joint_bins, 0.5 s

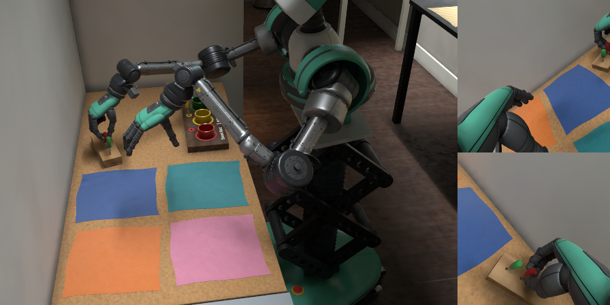R joints 69 11 -45 62 35 -69 16, 695 -55 882, 0 -1 -100, 95 30 0, 5, tips 15 37 124, 24 59 125, 6 54 125, -10 42 57, -22 41 52. L joints 58 49 -25 113 50 -99 34, 540 254 1026, 0 0 -100, -100 0 0, 96, tips 15 12 123, 21 -106 124, 4 -106 125, -12 -107 122, -28 -104 102. Torso joints 220. Base. Camera 500 1403 1763, -11 -82 -56, -99 15 -1

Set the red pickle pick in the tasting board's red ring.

135 130 127 133 133 119 130 0 128 128 128 128 128 128 128 128 128 128 128 128 128 128 128 128 128 128 128 128 128 128 255 128 128 128 128 128 128 128 128 128 128 128 128 128 128 128 128 128 128 128
